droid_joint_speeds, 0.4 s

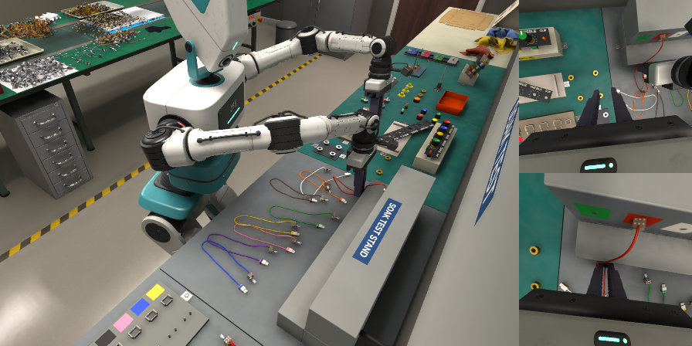R joints 104 -10 -118 51 112 -74 73, 563 50 46, 14 -4 -99, -29 -96 0, 11. L joints 110 41 -96 74 107 -89 18, 567 233 188, 12 -19 -97, -30 -94 14, 28. Torso joints 271. Base. Camera 490 -840 820, -22 73 -65, 95 31 2

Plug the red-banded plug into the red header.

[-0.01, 0.02, 0.10, 0.09, 0.08, -0.07, 0.04, 0.81, 0.01, 0.02, 0.00, 0.03, 0.00, 0.00, 0.01, 0.78, 0.000, 0.002, 0.000, -0.002]
